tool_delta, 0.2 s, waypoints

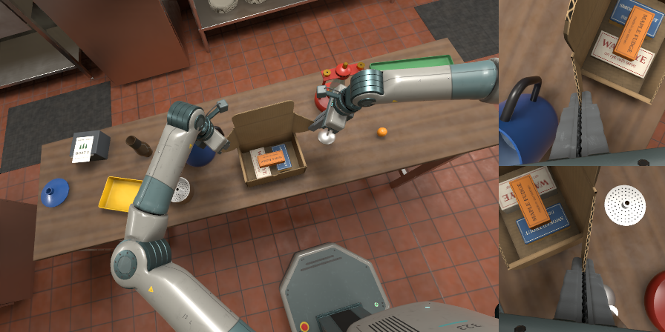R 139 748 390, -34 93 12, 33 0 95, 2. L -164 731 328, 15 98 16, 71 1 -70, 2. Base. Camera 911, -10 94 32, 99 11 0

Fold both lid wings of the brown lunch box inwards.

R502484500491500522498 L502512500505500476498
